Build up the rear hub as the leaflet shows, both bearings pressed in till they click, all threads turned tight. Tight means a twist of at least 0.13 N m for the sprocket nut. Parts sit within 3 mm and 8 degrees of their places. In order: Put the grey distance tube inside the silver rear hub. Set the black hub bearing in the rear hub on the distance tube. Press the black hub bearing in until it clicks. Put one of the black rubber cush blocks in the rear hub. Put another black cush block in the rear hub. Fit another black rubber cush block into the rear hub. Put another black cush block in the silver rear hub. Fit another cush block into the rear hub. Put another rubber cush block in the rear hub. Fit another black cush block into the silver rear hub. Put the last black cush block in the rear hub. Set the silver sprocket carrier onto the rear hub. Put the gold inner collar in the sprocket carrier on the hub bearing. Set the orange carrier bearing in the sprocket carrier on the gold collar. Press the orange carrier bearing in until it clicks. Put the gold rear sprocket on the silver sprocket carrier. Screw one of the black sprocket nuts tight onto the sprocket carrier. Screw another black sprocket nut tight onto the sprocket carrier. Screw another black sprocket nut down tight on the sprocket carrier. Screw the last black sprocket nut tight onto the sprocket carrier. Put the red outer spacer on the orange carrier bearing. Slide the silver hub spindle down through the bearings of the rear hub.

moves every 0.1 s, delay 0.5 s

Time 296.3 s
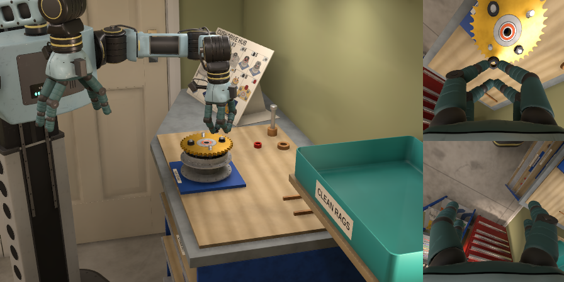C524 R430602512500600500572500569112t519434631i519566631m481566631r481434631e363566546 L506650602506600498538499592011t518514631i519486631m481495628r481507628e491609678

L499501500
hold
hold
L499499501500499499500
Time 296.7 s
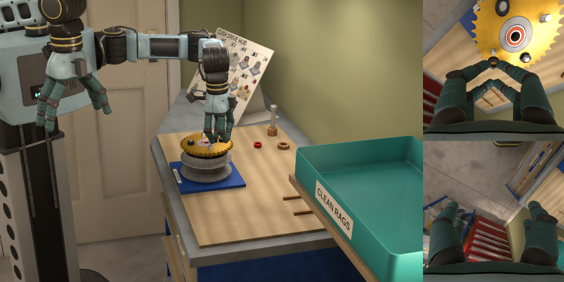C524 R430601512500600500572500569112t519434631i519566631m481566631r481434631e364567546 L506655602506600498536500593011t518514631i519486631m481495628r481507628e491610679

hold
hold
L498499500500500500500
hold
hold
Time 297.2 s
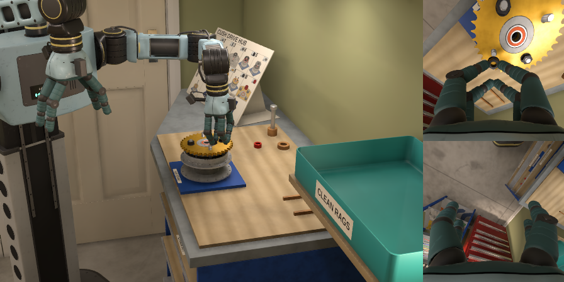C524 R430601512500600500572500569112t519434631i519566631m481566631r481434631e364567546 L506655602506600498536500593011t518514631i519486631m481495628r481507628e491611679

hold
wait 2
L497500502
L494501503
L492501504
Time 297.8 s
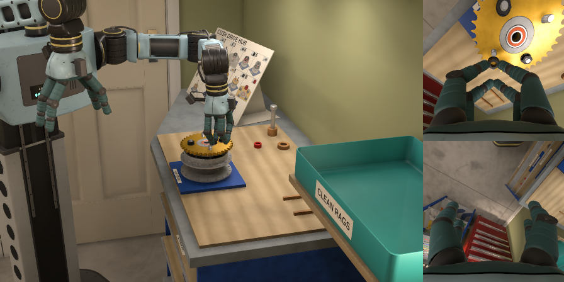C524 R430601512500600500572500569112t519434631i519566631m481566631r481434631e364567546 L506655602506600498536500593011t518514631i519486631m481495628r481507628e491611678

L491502504
L493503503
L495504502
L497507501
L498509500
L499508500
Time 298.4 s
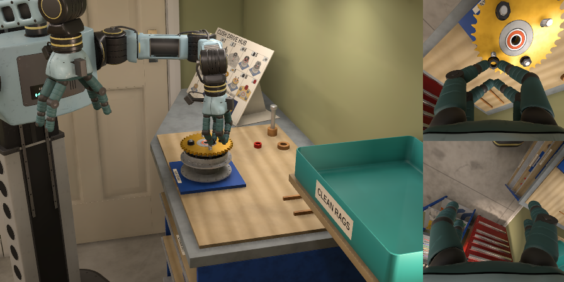C524 R430601512500600500572500569112t519434631i519566631m481566631r481434631e364567546 L504656603507600498536500593011t518514631i519486631m481495628r481507628e491611680

L499505500500501500500
L499502500500507500500
L498500499500516500500
L496500497500532500500
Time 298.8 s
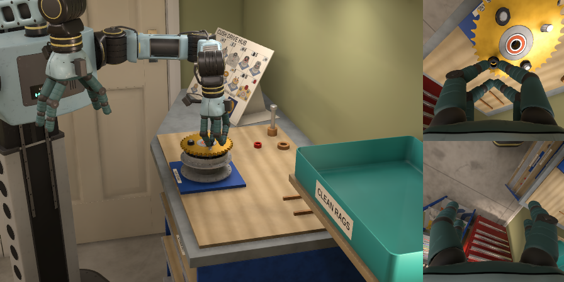C524 R430601512500600500572500569112t519434631i519566631m481566631r481434631e364567546 L503658603507600498536500593011t518514631i519486631m481495628r481507628e491611680

L495500495500548500500
L493500494500563500500
L491500494499572500500
L489500496499577500500
